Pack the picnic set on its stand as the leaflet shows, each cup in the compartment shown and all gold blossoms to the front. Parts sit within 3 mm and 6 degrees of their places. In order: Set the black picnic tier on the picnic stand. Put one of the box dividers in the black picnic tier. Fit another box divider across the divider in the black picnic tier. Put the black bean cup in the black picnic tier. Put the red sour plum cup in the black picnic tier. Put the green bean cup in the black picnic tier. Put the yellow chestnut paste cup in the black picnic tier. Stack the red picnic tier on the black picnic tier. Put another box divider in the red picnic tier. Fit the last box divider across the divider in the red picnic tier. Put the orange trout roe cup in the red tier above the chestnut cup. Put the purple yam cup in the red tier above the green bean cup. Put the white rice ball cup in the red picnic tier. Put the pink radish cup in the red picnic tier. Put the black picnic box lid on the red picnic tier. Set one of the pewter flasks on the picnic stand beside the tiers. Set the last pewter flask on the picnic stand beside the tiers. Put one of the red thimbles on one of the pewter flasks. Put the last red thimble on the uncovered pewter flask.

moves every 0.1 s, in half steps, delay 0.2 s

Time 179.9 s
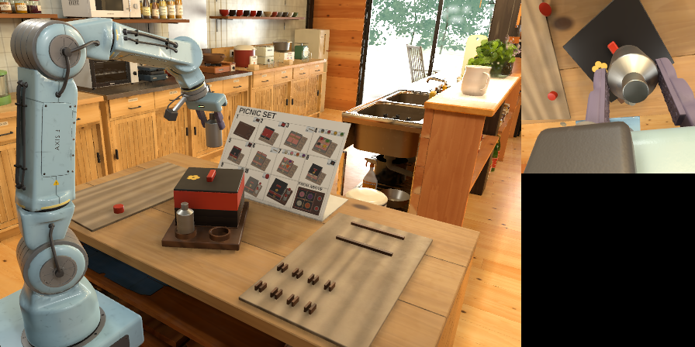C521 R464570520524591534587495450043e404515440

R515554410498492500500
R512566420498492498500
R510578432498494498500
R507588450498496498500
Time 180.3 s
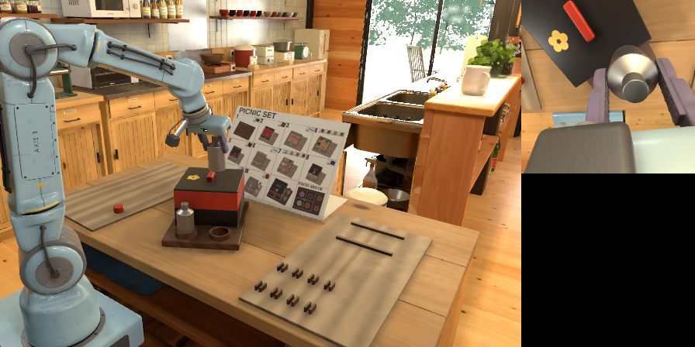C521 R468581500523591534590494456043e396514432

R507596466500496500500
R502592484
R500582494
R500562500498500498500
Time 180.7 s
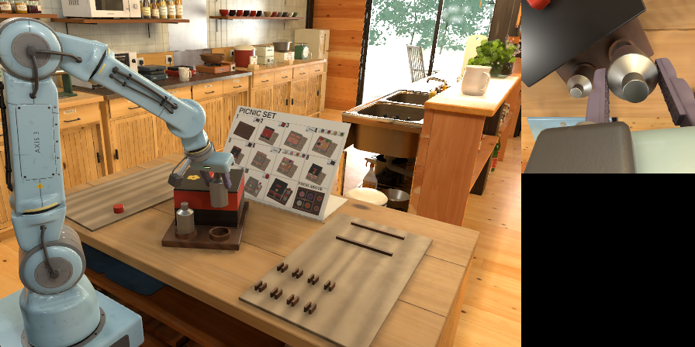C521 R470602490522591535591494459043e399514432

R500538500
R498518500
hold
hold
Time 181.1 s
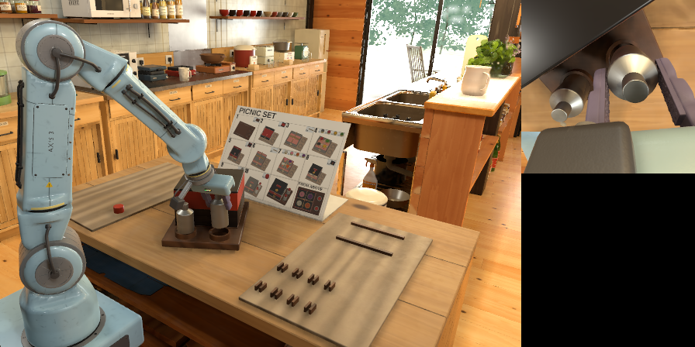C521 R470614490523591534591493459043e407515437

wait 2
R500508500
R500516500
R500518500
R500512498
